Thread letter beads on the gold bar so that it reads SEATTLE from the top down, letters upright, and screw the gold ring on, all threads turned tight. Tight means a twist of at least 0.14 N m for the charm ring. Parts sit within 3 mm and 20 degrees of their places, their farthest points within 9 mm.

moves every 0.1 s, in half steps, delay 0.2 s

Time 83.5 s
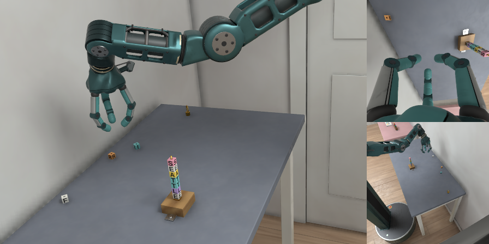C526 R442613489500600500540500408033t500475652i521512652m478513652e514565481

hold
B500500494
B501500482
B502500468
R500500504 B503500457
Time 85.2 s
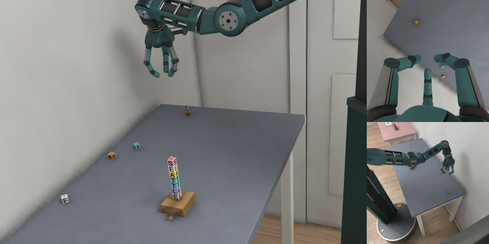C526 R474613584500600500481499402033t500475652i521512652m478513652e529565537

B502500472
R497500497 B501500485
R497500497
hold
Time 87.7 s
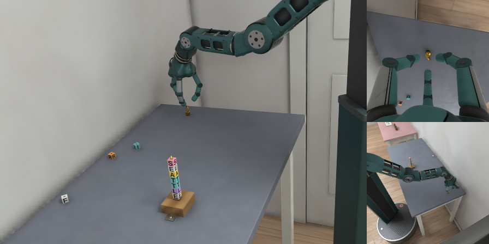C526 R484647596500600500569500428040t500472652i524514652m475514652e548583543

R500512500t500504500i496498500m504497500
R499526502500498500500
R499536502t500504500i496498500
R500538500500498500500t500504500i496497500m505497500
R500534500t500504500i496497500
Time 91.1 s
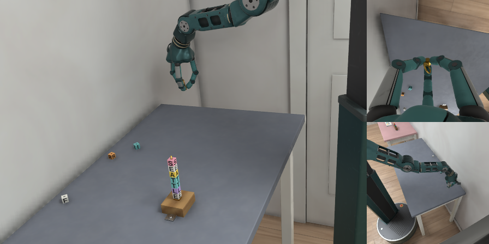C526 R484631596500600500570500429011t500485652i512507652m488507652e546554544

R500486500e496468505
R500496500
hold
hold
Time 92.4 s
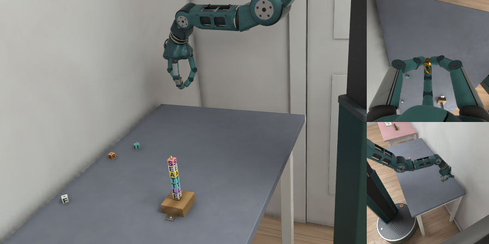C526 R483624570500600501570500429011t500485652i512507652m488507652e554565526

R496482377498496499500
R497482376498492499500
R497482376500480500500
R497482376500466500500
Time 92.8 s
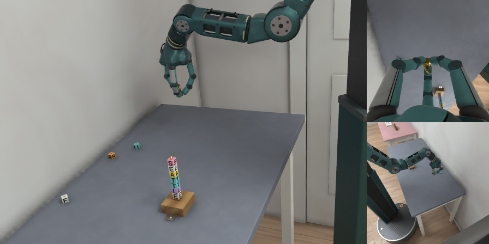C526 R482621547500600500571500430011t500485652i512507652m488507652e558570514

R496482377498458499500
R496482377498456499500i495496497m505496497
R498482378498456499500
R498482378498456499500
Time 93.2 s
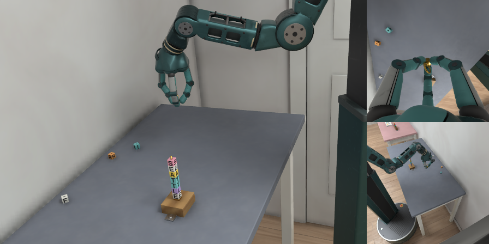C526 R481617520500600501586501450011t500485652i512507652m488507652e561572505

R496484377498456499500
R497484376498456499500
R496488377498458499500
R496492377500458500500
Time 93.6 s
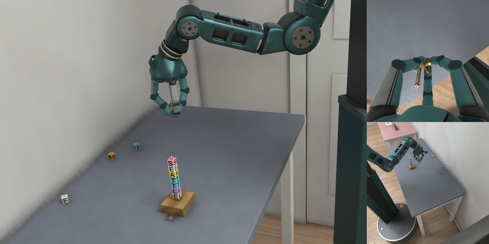C526 R480614494500600501598500480011t500485652i512507652m488507652e561572497

R498500389500462500500
R498506406498468499500
R498506432497478501500
R499506456497486501500
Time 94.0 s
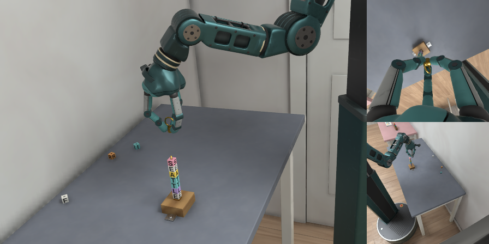C526 R479613467500600501599500512011t500485652i512507652m488507652e558569489

R501504481
hold
hold
hold
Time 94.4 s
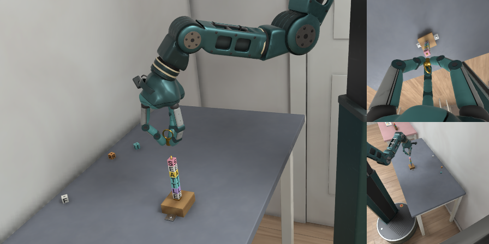C526 R479614461500600500598500519011t500485652i512507652m488507652e557568487

hold
R498512499
R498524499
R500530500
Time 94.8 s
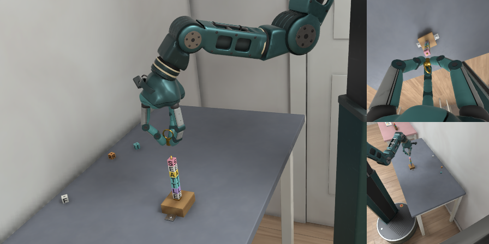C526 R479615461500600500598500519011t500485652i512507652m488507652e557568487

R500528500
R500522500
R500514500
R500510500
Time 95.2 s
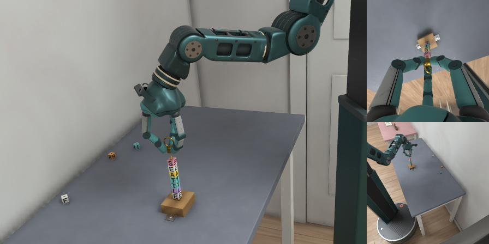C526 R479620460500600500598500519011t500485652i512507652m488507652e557569488

R502508501
R502510501
R500508500
R500504500
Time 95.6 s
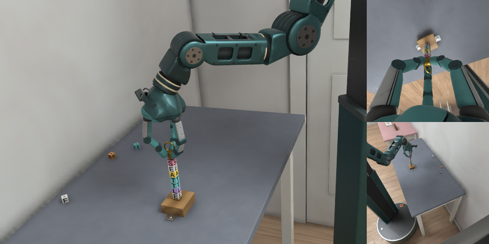C526 R479623461500600500598500519011t500485652i512507652m488507652e558569488

R500502500
hold
hold
R500502500500512500500t500506497i495496498m505496498
R500502500500526500500
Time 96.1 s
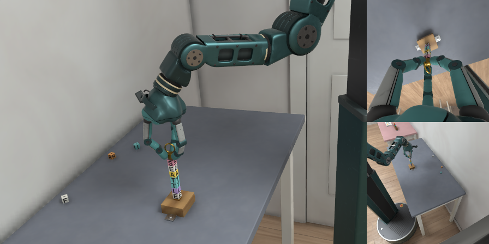C526 R479623461500600500598500519011t500485652i512507652m488507652e558569488

R500502500500544500500
R500502500501560498500
R501502498501584498500
R498502499500602496500
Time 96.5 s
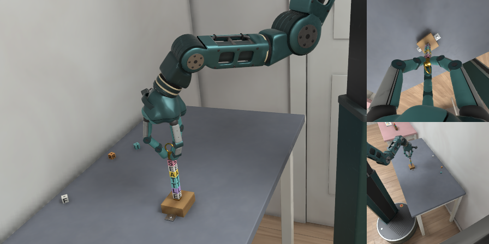C526 R479623461500600500599500489011t500485652i512507652m488507653e557567485

R497502501493610491500
R497502503488614487500
R496502505482612486500
R498502504477612488500
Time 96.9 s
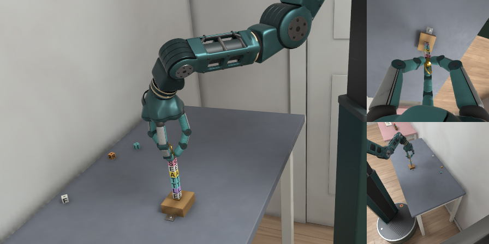C526 R479623460504600493562492422011t500486652i512507653m488507653e547559479

R502502505477612493500
R503502503482612497500t500504498i494496497m506496496
R504502502489612500500
R503502497496612500500
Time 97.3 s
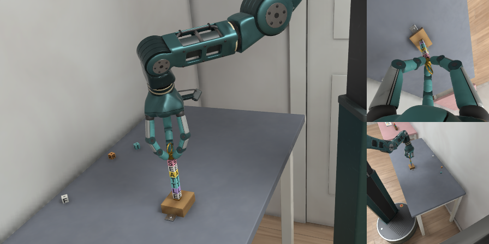C526 R478623461493597476476475406011t500486651i512507653m488507653e539553481

R503502497498612499500
R502502496500610500500
R501502498500612500500
R499502497499612502500
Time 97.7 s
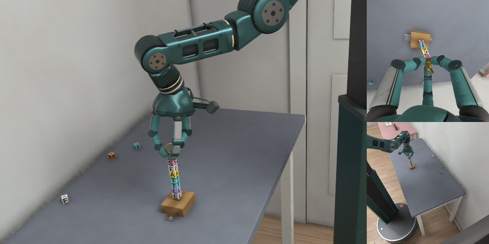C526 R479623461478597486420474446011t500486651i512507653m488507652e538552482

R499502497497612501500
R500502496497612501500
R498502495497612501500
R498502495497612501500
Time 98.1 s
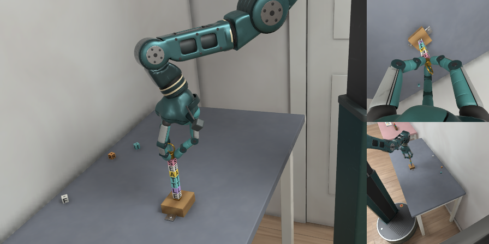C526 R479623461475597509409474531011t500486651i512507653m488507652e538552482

R495502496499614502500
R495502496499614502500
R497502497499612502500
R496502498499612502500
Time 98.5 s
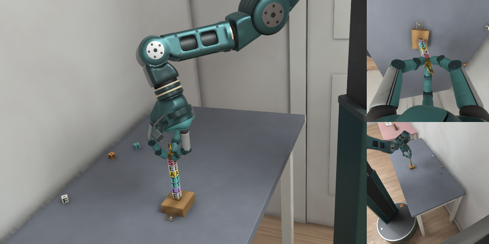C526 R479623461488596523453473584011t500486651i512507653m488507652e539554483

R496502500499612502500t500503499i493496496m507497497
R496502500499612502500
R497502501499612502500
R497502501499608502500
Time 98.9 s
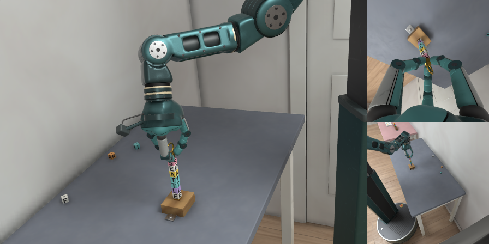C526 R478623460509596525530474592011t500486651i512507652m488507652e541555484

R497502501499594502500
R497502501502572501500
R500502500502540501500
hold
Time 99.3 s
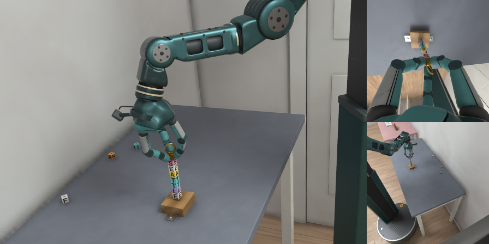C526 R478623460522597513583474549011t500486651i512507652m488507652e542556484

hold
hold
R502502501500494500500t500502499i496499498m504498498
R502502501500484500500t500501500i499500500m501500500
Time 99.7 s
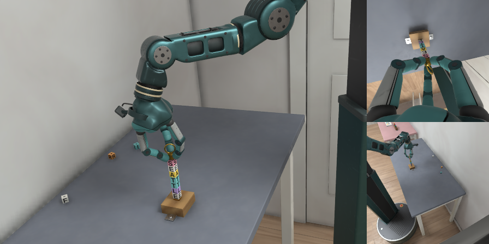C526 R478623460522597512584475547011t500486651i512507652m488507652e542556483

R502502501501460498500t500499500i501500500m499501500
R503500499503434499500t500498500i501501500m498501500
R503500499502410501500t500497500i502501500m498501500
R503498497500394500500t500497500i502501500m498501500
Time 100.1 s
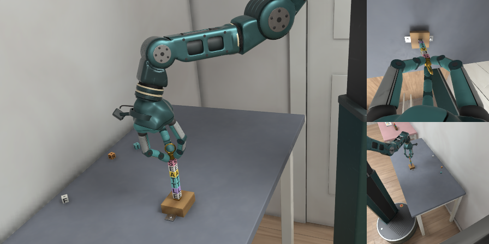C526 R478623460517596520563474573015t500484652i514508653m486508653e542556484

R503496499498388499500t500494501i505503500m495503500
R503496499498388499500
R502498501500388500500t500497501
R504500502500388500500
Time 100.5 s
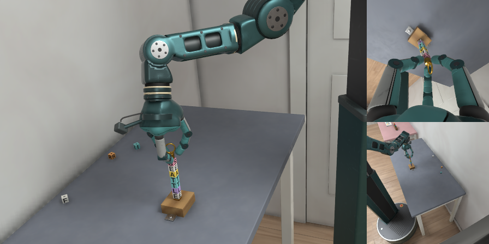C526 R479623460499597526499474597024t500479652i517510653m483510653e541555484

R504500502501388498500
R503500503501388498500
R501500503500388500500
R501500503500388500500
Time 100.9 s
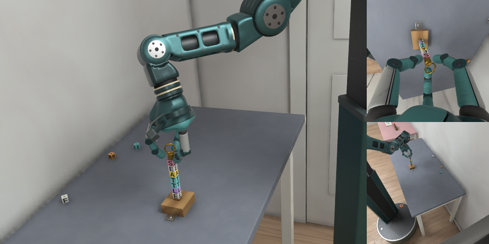C526 R479623461479596516422474557027t500478653i519511653m481511653e539554483

R501498503500388500500
R501500503501388498500
R499500502501388498500
R499500502500388500500
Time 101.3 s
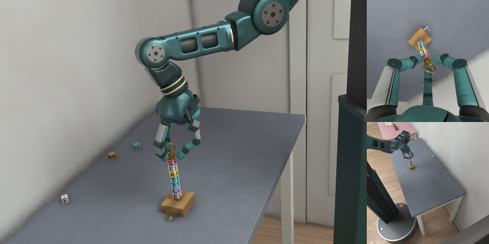C526 R479623461474597495405474482027t500478653i519511653m481511653e539553482

R498500504500388500500
R497500501500388500500
R496498500500388500500
R497500501502388501500
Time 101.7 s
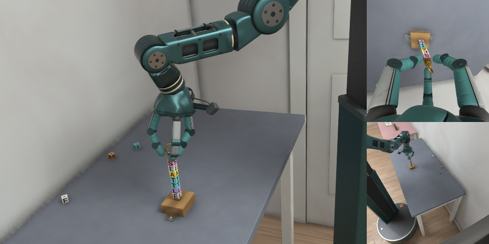C526 R479623461484596479441474424027t500478653i519511653m481511653e539553482

R497500501502388501500
R498500499500388500500
R498500499500388500500
R498500499500388500500
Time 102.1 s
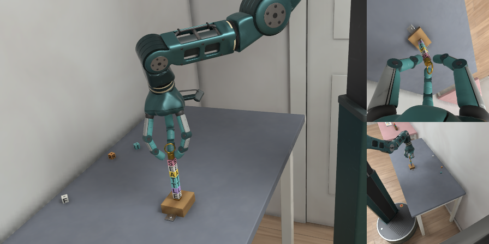C526 R478623461505597474516474405027t500478653i519511653m481511653e540554482

R497500497500388500500
R497500497500388500500
R499500497499388502500
R501500498499390502500
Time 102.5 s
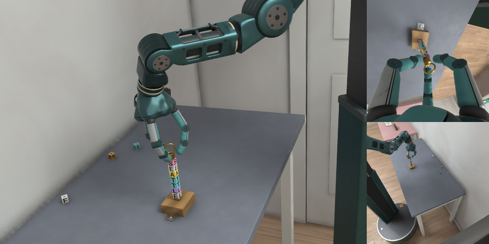C526 R478623461524596488586474456027t500478653i519511653m481511653e541555482

R501500498500406500500
R499500497500428500500
R500500500499460502500
R502500501499486502500
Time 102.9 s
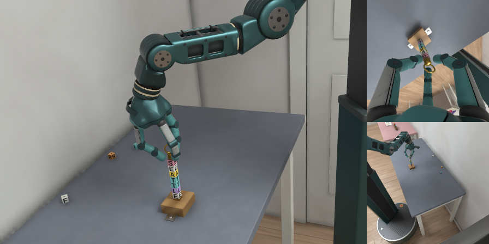C526 R478623460526597504595474515027t500478653i519511653m481511653e542556483

R502500501500498500500
hold
hold
R499500502500502500500t500503500i497498500m503498500
Rt500506500i495497500m505497500
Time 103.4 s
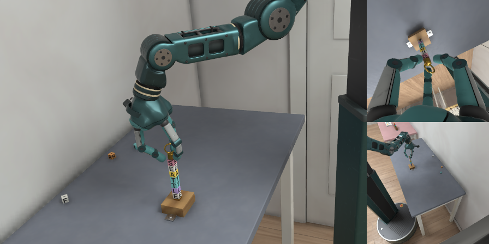C526 R478623460525597505595474517027t500478653i519511653m481511653e542556483

R500498500500502500500
R500498500500504500500t500506500i495497500m505497500
R500500500500506500500t500506500i495497500m505497500
R500500500500510500500t500506500i495497500m505497500
